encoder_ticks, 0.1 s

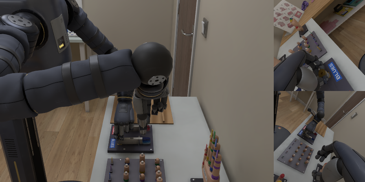R joints 65 79 -53 92 122 -93 -73, 433 -401 333, 0 0 -100, 0 100 0, 30, tips 15 25 124, 24 69 126, 6 70 126, -10 40 66, -22 39 59. L joints 34 24 -74 108 50 -59 -18, 331 -55 45, 0 0 -100, -1 100 0, 12, tips 23 -31 123, 26 -62 125, 6 -55 123, -10 -42 56, -22 -42 51. Torso joints 771. Camera 449 -951 699, -5 89 -45, 100 6 0
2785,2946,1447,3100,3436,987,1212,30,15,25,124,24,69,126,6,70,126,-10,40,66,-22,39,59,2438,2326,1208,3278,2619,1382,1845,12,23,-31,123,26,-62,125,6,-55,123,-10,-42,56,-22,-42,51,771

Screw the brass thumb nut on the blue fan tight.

2784,2947,1447,3100,3437,988,1212,30,15,25,124,24,69,125,6,69,125,-10,40,66,-21,39,59,2439,2325,1207,3279,2622,1380,1843,14,23,-29,123,26,-63,125,6,-56,123,-10,-41,57,-22,-42,51,771
